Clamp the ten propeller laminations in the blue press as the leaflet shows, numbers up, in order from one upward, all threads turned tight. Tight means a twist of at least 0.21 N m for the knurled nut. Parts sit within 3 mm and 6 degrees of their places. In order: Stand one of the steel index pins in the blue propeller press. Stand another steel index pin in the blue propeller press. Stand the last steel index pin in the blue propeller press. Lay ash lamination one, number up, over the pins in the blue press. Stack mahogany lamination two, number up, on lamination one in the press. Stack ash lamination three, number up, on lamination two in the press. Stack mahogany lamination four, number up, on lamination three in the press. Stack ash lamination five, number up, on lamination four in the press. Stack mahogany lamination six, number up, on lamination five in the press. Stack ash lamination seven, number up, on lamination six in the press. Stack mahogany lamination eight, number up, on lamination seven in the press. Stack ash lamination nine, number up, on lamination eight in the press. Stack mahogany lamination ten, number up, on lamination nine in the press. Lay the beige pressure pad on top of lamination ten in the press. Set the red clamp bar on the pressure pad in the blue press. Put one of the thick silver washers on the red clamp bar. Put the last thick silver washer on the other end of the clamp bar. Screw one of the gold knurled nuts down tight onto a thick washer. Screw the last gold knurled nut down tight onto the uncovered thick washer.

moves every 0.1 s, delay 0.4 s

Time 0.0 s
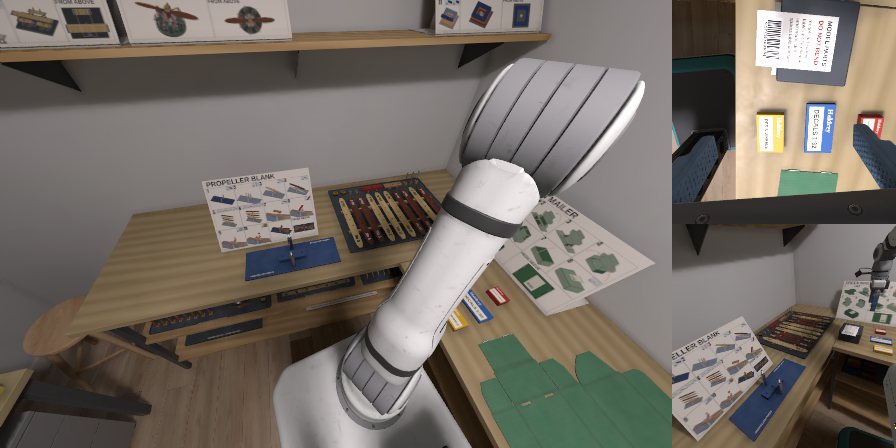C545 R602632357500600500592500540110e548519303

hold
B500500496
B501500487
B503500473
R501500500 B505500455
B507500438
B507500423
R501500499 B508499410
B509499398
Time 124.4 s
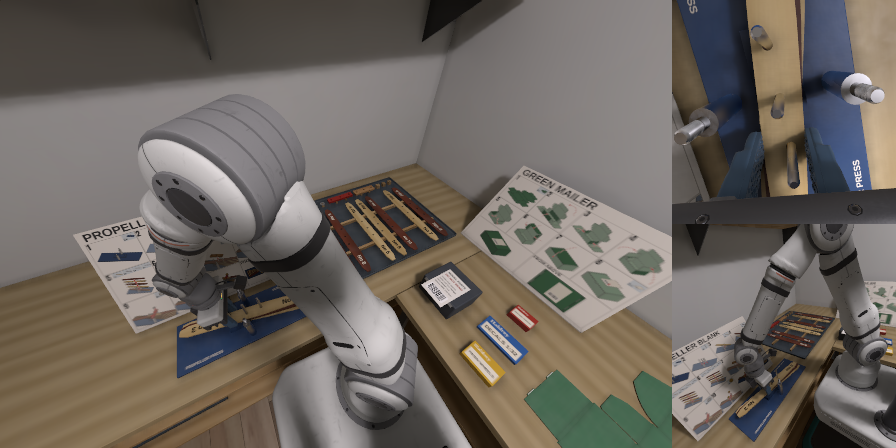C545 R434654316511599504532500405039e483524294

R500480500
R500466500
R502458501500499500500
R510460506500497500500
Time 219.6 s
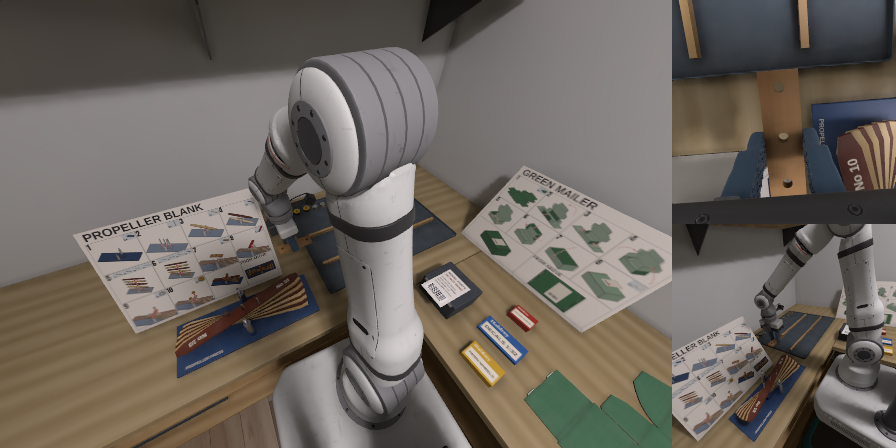C545 R469632358511599506545501411029e509517298

R462497446
R466504452
R472512461
R482518476
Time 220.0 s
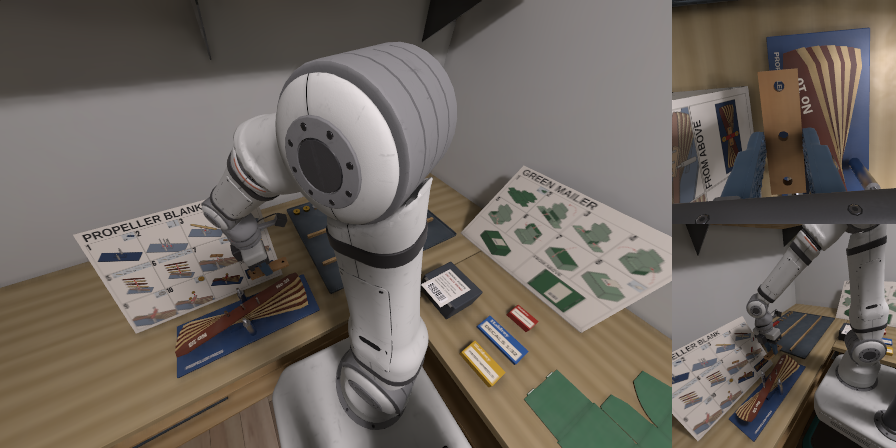C545 R454630335511599506545501411029e509516290

R491519489
R497513497
hold
hold
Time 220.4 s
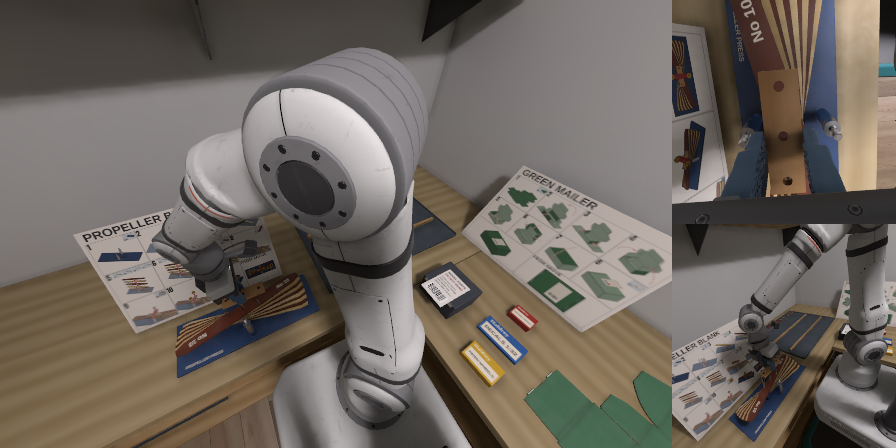C545 R442634319511599506545500411029e503516288

hold
hold
hold
R500501500
R499502501501500499500
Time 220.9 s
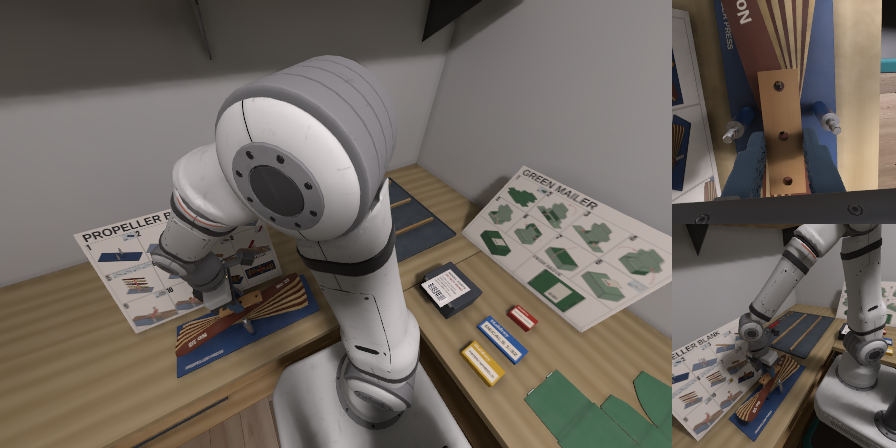C545 R442637319510599505545500411029e501517289

R499504501
R499505500
R500506500
R500506500
R500506500
R500505500
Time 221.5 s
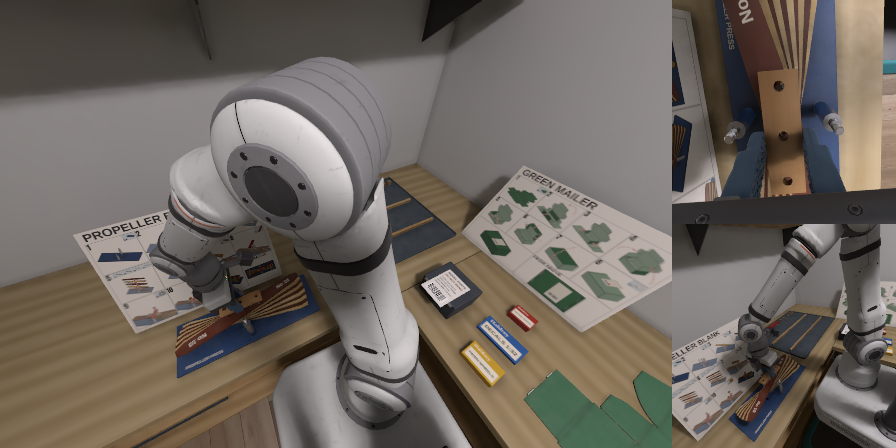C545 R442638319511599506545500411029e499518289

R500505500
R500506500
R500506500
R500506500
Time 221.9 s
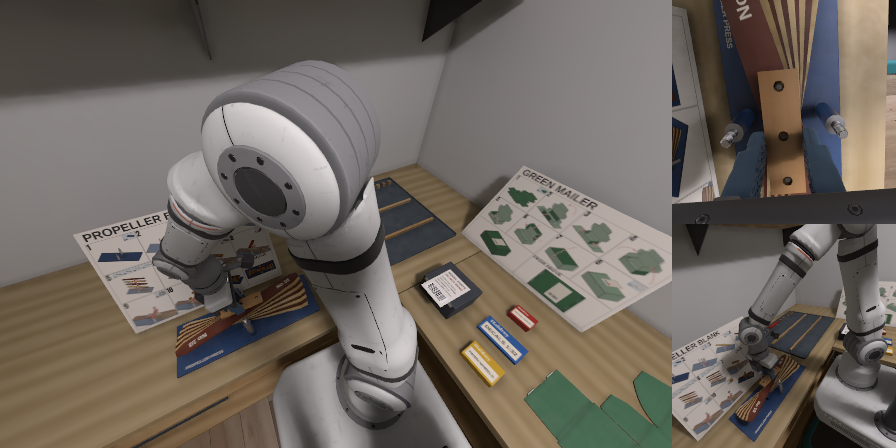C545 R442640319511599506545500411029e497518290

R500505500
R500505500
R500505500
R500506500
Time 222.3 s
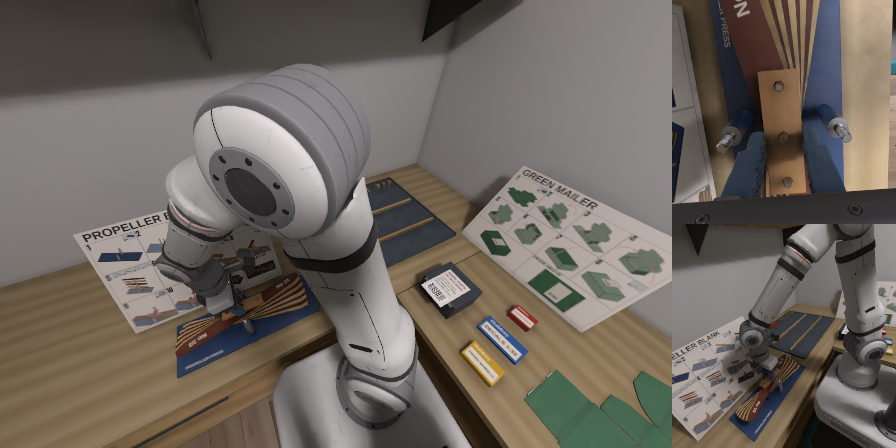C545 R441643319511599506545500411029e496519291

R500505500
R500500500
hold
hold
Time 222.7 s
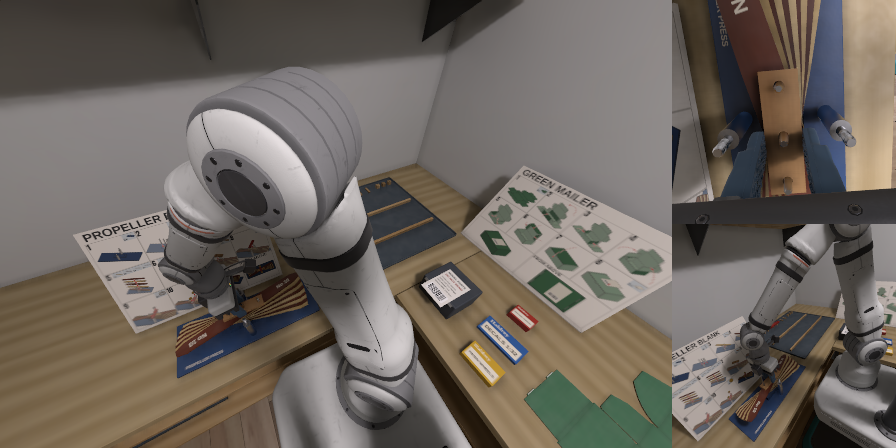C545 R441645319511599506545500411029e494519291

hold
hold
hold
R500500500500500500510
R501500500500500499506
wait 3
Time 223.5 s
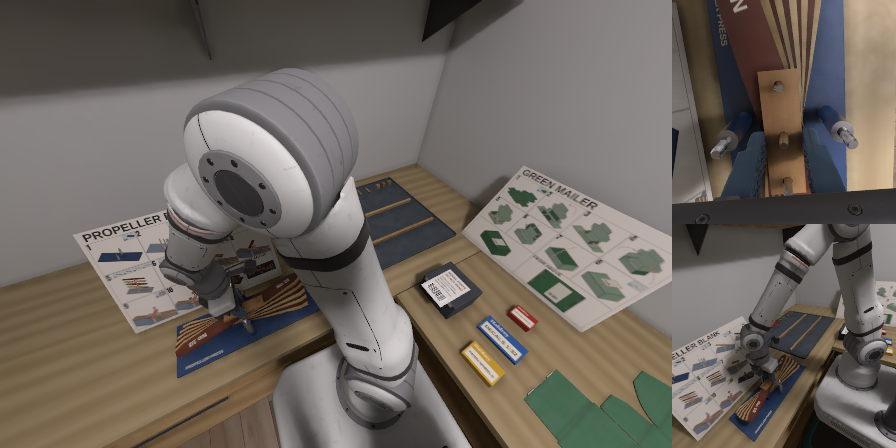C545 R441645319511599506545500411029e494519291

R500494500
R500485500
R502476504
R507471511
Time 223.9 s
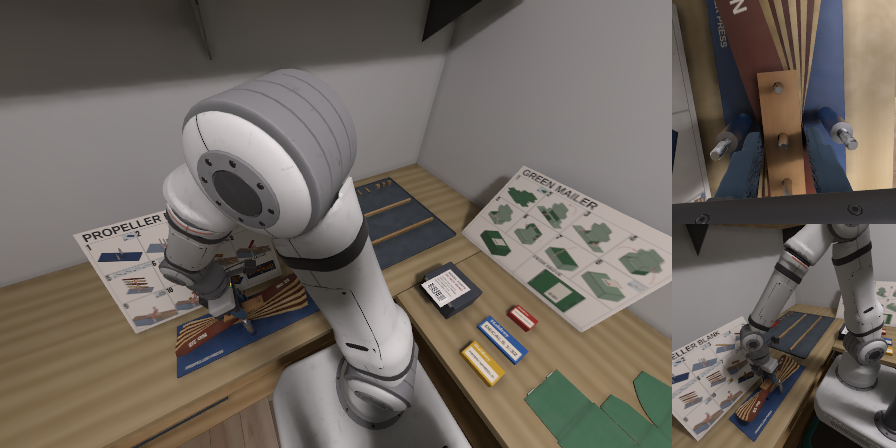C545 R442645319512599506545500411035e494519291

R516474525
R526482541501499499500
R533492552
R536498557501498498500
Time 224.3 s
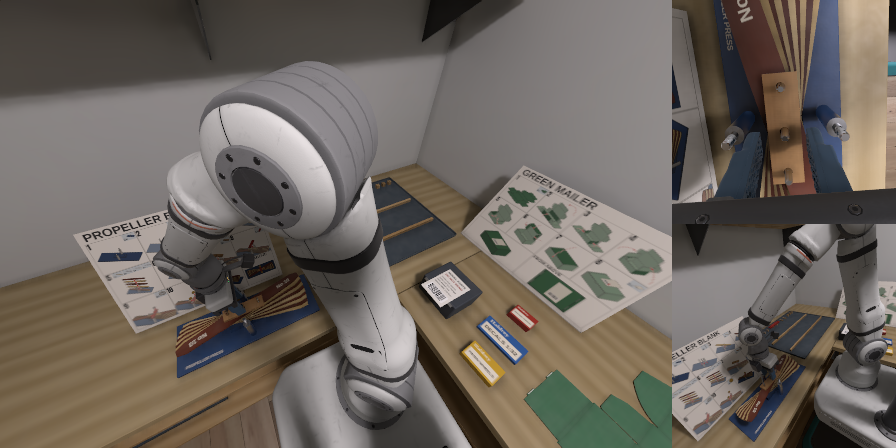C545 R443637321512599506545500411035e500517290

R538501558501498498500
R539502558501498498500
R538502558501498498500
R537500559
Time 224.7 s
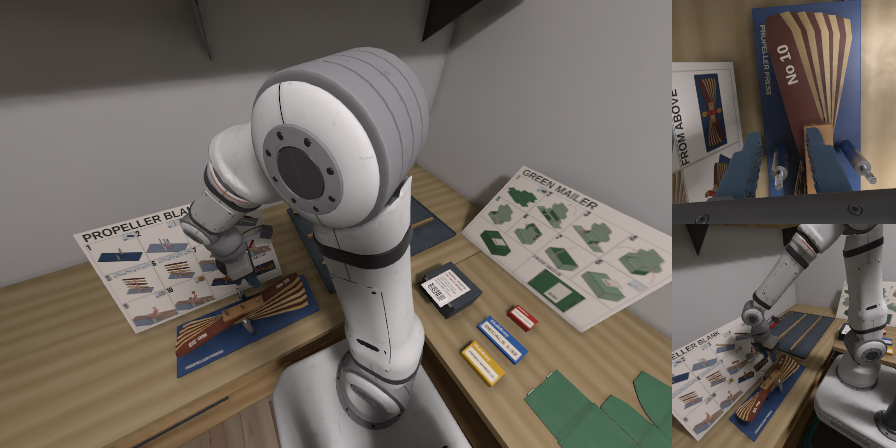C545 R456632342513599507547500412035e506516293

R537500560502498499500
R537500560
R535502561501499498500
R533503562
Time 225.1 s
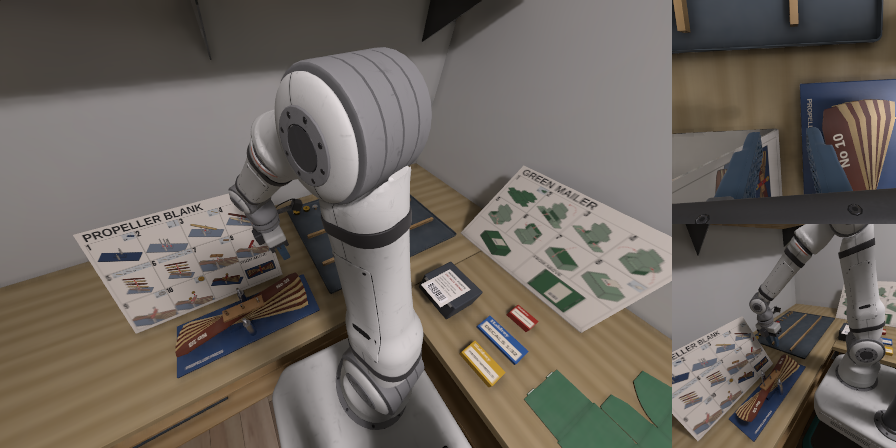C545 R470633362515599508548499412035e507518301

R530506563501500498500
R529507563502500498500
R527508564502501498500
R525508565
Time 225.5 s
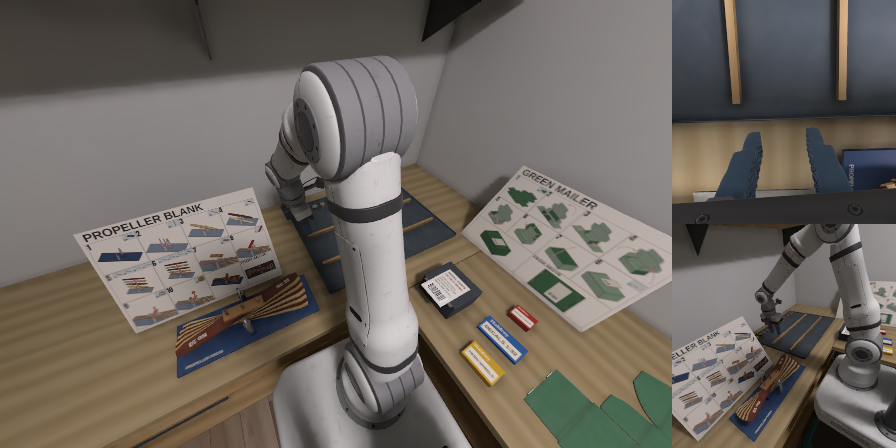C545 R486633389516598508549499413035e508521313

R524508566502501499500
R523508566502502498500
R522508566
R521510566501502498500
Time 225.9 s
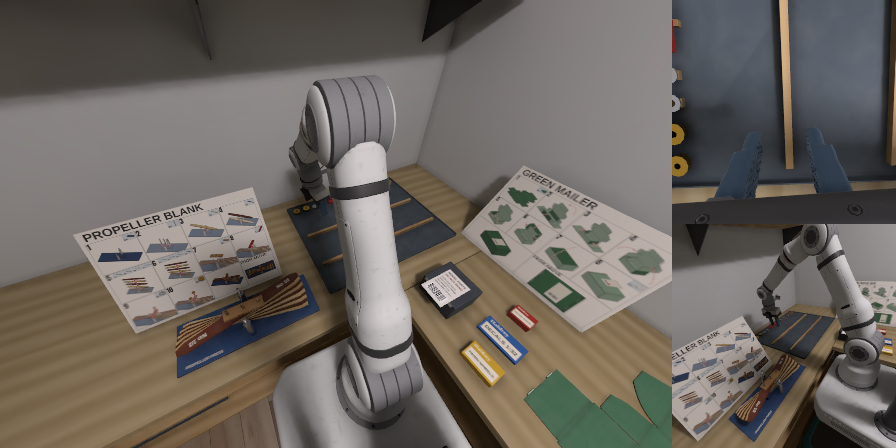C545 R497636414518598509548500413035e509529330

R520515561501502499500
R516522552501502499500
R511526537
R505526520
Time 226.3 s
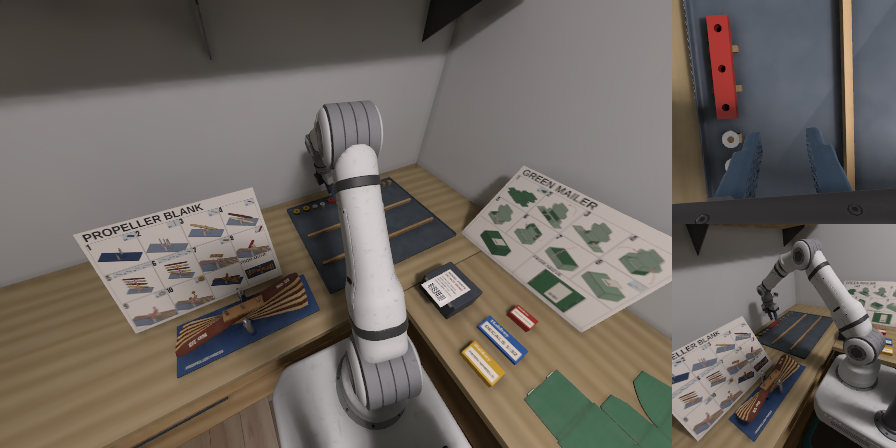C545 R506639440521597510546499411035e510543348

R501519507
hold
hold
R500500499501500500500
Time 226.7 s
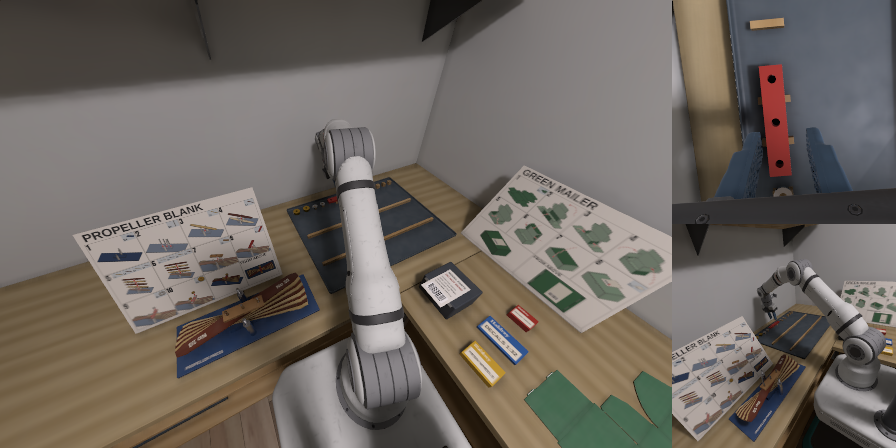C545 R510648452521597510545499411035e511557361

hold
hold
R499506502
R498512502
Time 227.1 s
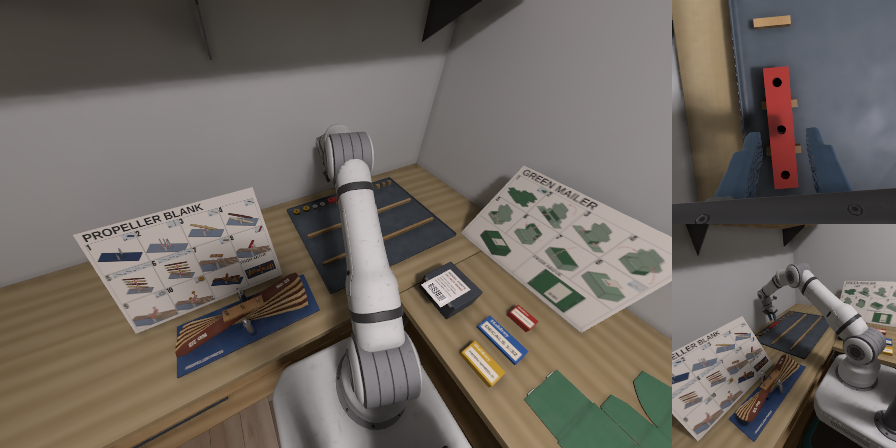C545 R510650453521597511545500411035e511558361

R499517502
R500517501
R500515500
R500513500
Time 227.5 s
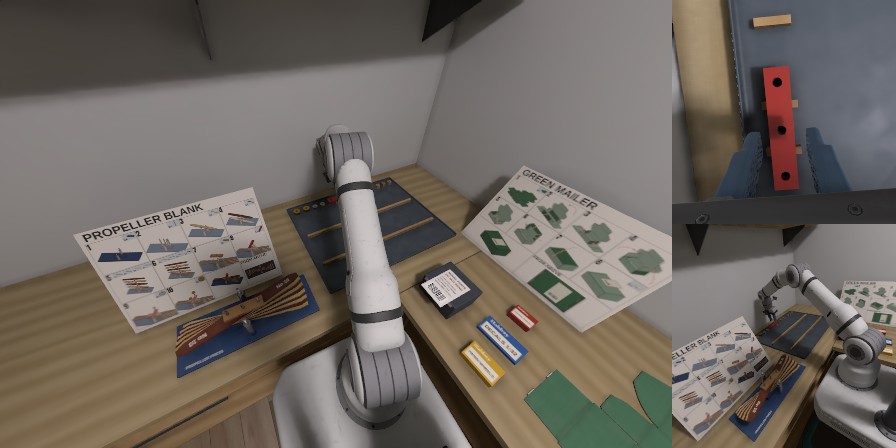C545 R509653453521597511545500411035e511559362

R500508500
R500504500
R500501500
R500500499500500499465
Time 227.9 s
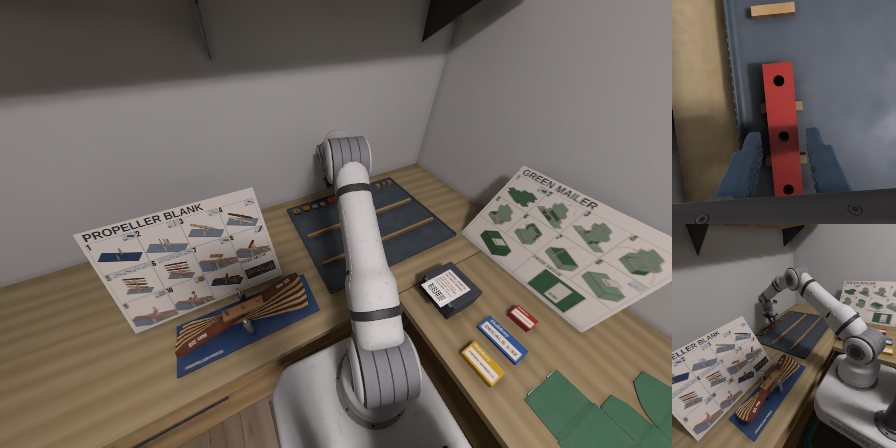C545 R509658454521597511545500411035e510562364

R500500500
R500499500500500500500
hold
hold
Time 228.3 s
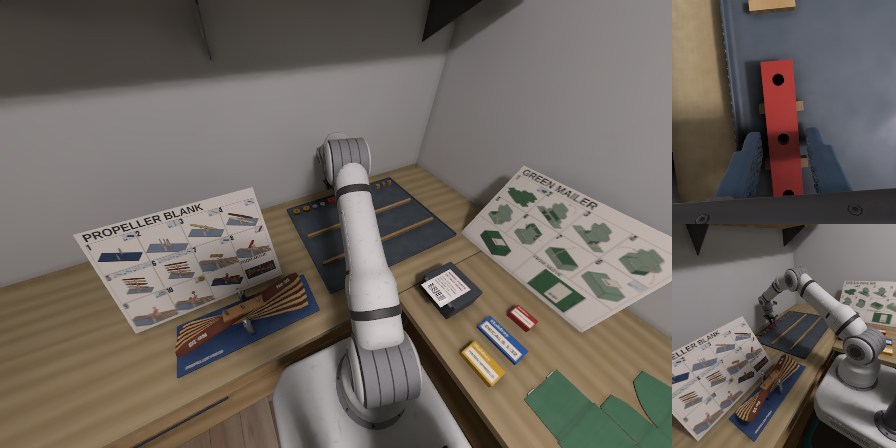C545 R509660454522597511545500411035e510563364

hold
hold
hold
R500491499
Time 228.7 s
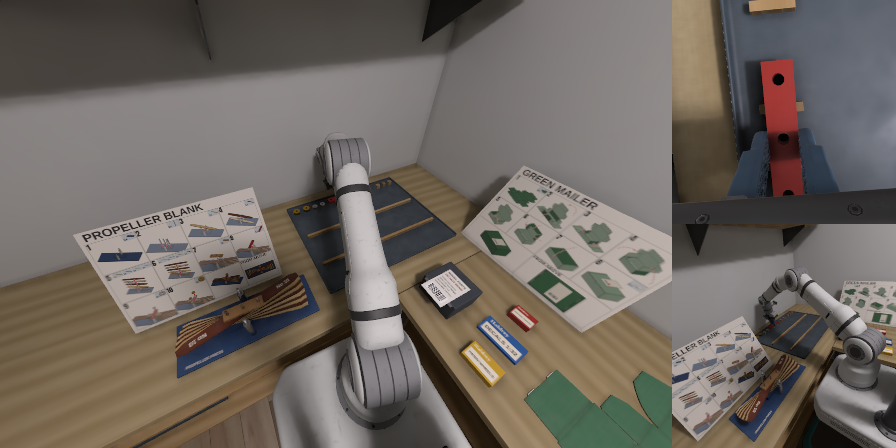C545 R509660454522597511545500411023e510563364

R499481497
R494471488500497500500
R488469476500493500500
R481472460500487500500
R476478447500484500500
R472485440500482500500
R471488439499482500500
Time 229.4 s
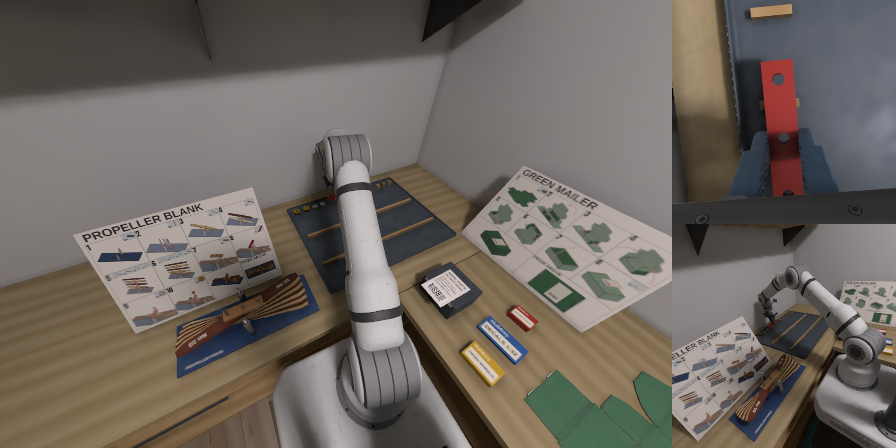C545 R508652451521597512547500412023e510555358

R471490440499481500500
R471489440499481500500
R471488439500481500500
R471487439499482500500
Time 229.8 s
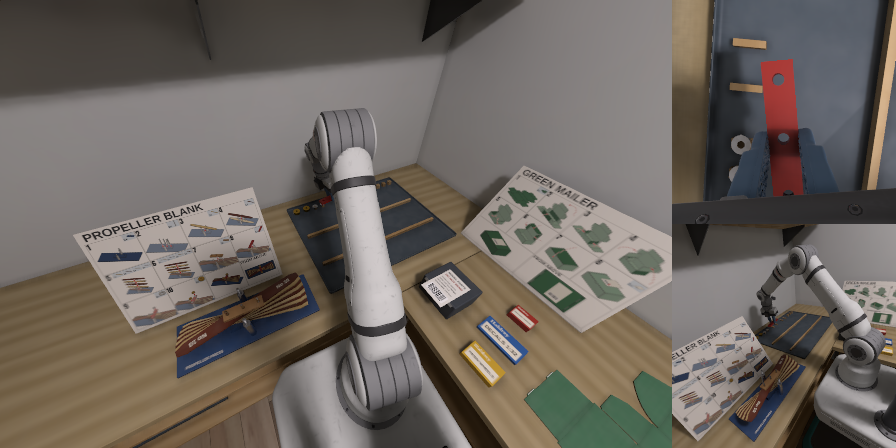C545 R497643427518597517568501426023e507537341

R472487439499482500500
R472487439499481500500
R474487438499481500500
R475487438499481501500
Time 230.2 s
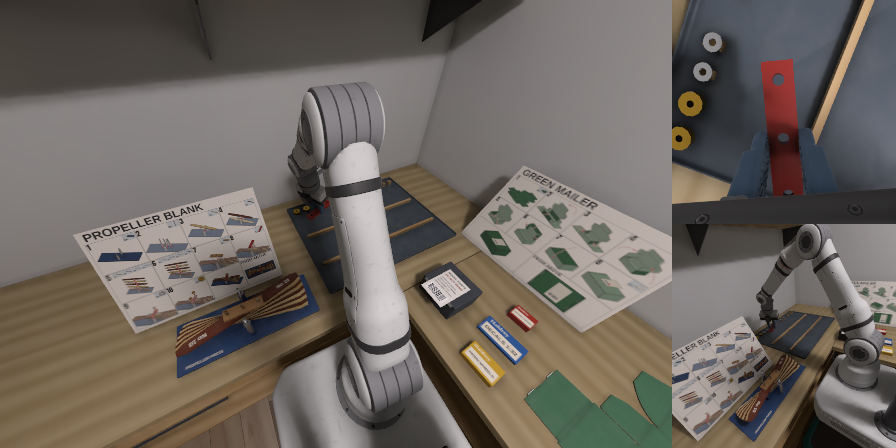C545 R486640406514597521583500444023e506525322

R476488437499481501500
R476488437500480500500
R475488437500480500500
R473489438499479500500
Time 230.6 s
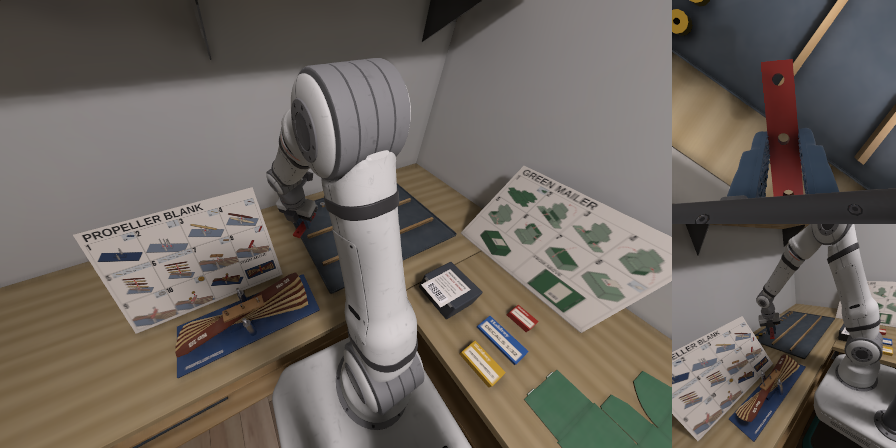C545 R475634381508597523594500467023e509518304

R470489439499478501500
R467490440499477500500
R464492441499477500500
R462496443499477500500
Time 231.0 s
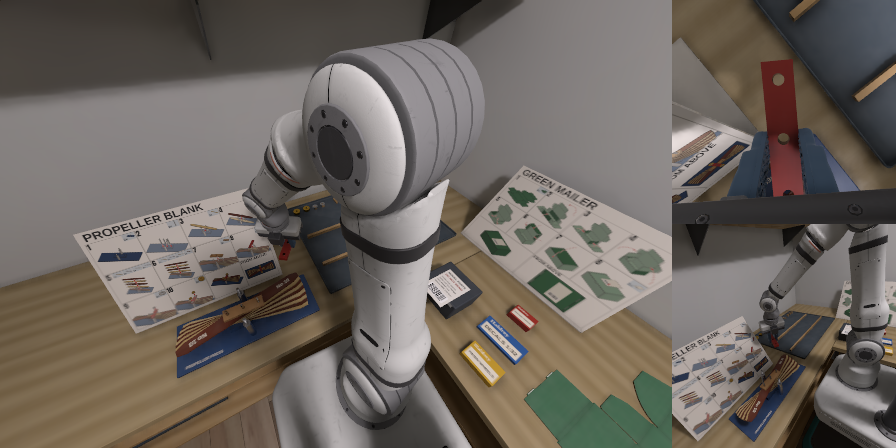C545 R466630356501597525600500494023e516514288

R465505451499480501500
R471513461499483500500
R482519477499489500500
R490520490
